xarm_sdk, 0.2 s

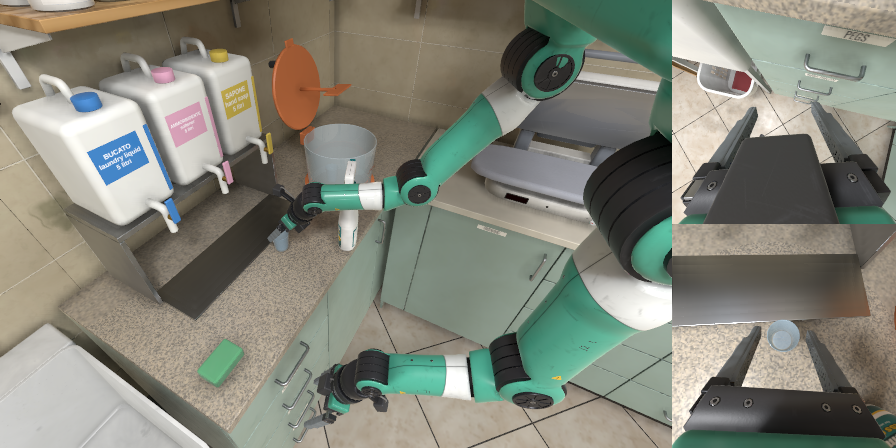R 525 -203 953, 54 -27 -80, -45 -89 0, 66. L 329 200 828, 48 0 -88, 0 -100 0, 80. Base. Camera 237 447 1618, 13 -72 -68, -98 -18 1
right.set_servo_cartesian([524.5, -203.2, 952.6, 179.7, -36.9, -26.3])
right.set_gripper_position(700)
left.set_servo_cartesian([329.1, 199.5, 828.0, -180.0, -28.7, 0.0])
left.set_gripper_position(850)
base.move(0.0, 0.0, 0.0)

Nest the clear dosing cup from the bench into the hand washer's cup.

right.set_servo_cartesian([525.9, -203.8, 937.0, 179.7, -36.9, -26.3])
left.set_servo_cartesian([329.1, 199.6, 828.0, -180.0, -28.6, 0.0])
base.move(0.0, -0.1, 0.0)
